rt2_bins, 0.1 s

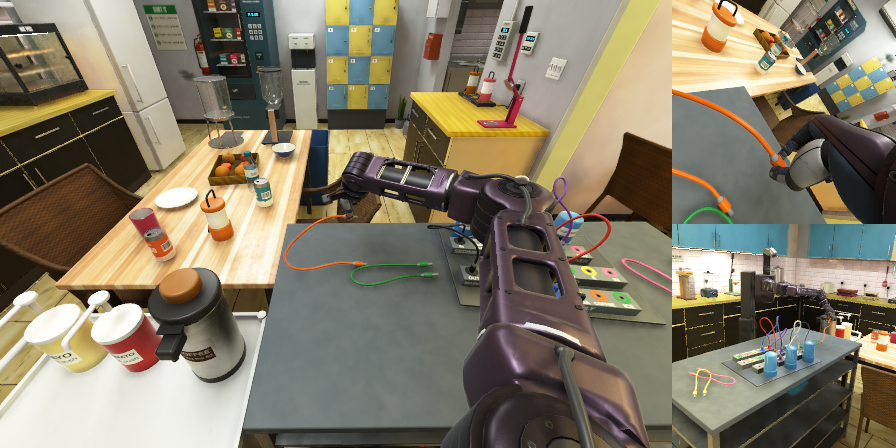R 563 -425 171, -5 -12 -99, 94 -33 0, 2, tips 12 29 104, 13 51 106, 6 37 52, -8 36 47, -18 35 43. Base. Head -37 38. Camera 120 -55 594, 63 -47 -62, -60 -80 0

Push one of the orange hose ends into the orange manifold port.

0 127 129 135 141 123 129 255 128 128 128 128 128 128 128 128 128 128 128 128 128 128 128 128 128 128 128 128
